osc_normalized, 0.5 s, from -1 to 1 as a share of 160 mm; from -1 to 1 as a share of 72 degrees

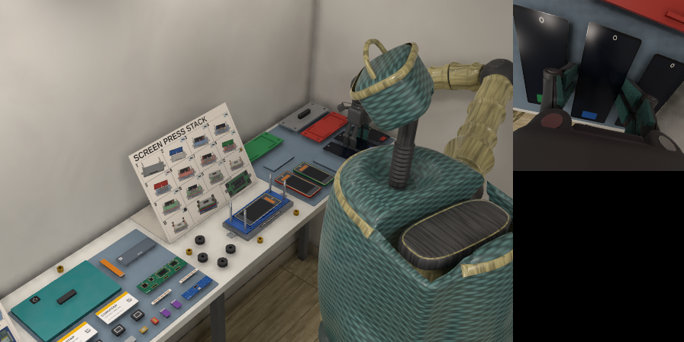R 739 -499 20, 0 0 -100, 30 -95 0, 76. Base. Camera -717 854 1306, 68 -43 -59, -52 -85 1

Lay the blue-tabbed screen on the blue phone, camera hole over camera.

[0.001, 0.001, -0.003, 0.000, 0.000, 0.000, -0.03, 0.000, 0.000, 0.000]
